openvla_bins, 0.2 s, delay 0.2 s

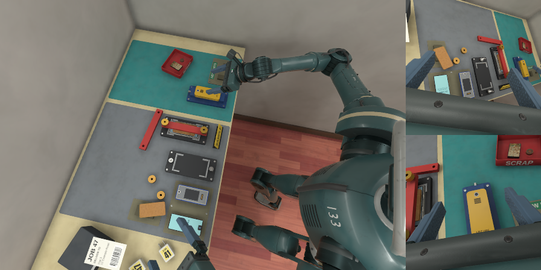R 37 -214 843, -78 6 62, 21 -91 35, 90. L -79 247 475, -52 -39 76, 55 -83 -6, 110. Base. Camera 841, 2 -35 -94

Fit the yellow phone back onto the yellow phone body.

128 128 128 128 128 128 209 128 128 128 128 128 128 255 128 128 128
